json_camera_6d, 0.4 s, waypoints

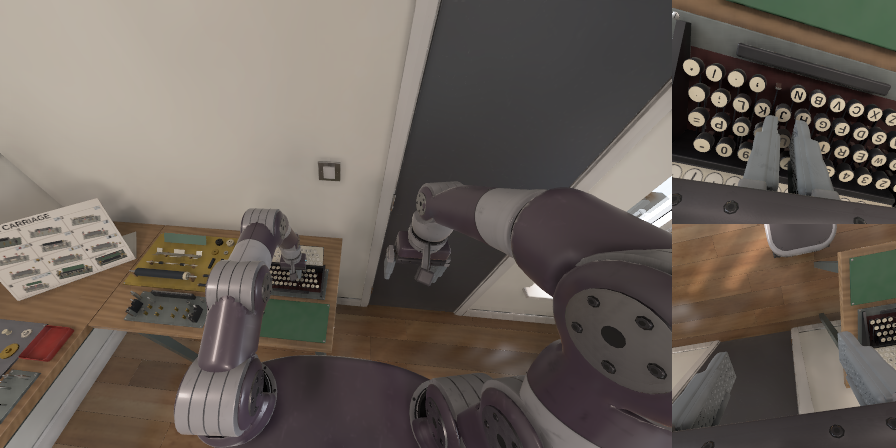R 172 115 553, 0 67 74, -100 -7 6, 94. L -164 210 988, 0 67 74, -100 -2 1, 14. Base. Camera 929, 0 -67 -74
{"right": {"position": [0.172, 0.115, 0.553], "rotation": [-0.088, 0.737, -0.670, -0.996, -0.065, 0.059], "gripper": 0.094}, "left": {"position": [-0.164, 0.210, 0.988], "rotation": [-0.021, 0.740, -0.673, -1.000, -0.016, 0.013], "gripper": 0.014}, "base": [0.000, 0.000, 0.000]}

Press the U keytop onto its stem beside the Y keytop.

{"right": {"position": [0.172, 0.114, 0.554], "rotation": [-0.088, 0.737, -0.670, -0.996, -0.065, 0.059], "gripper": 0.094}, "left": {"position": [-0.164, 0.211, 0.989], "rotation": [-0.020, 0.739, -0.674, -1.000, -0.015, 0.014], "gripper": 0.025}, "base": [0.000, 0.000, 0.000]}
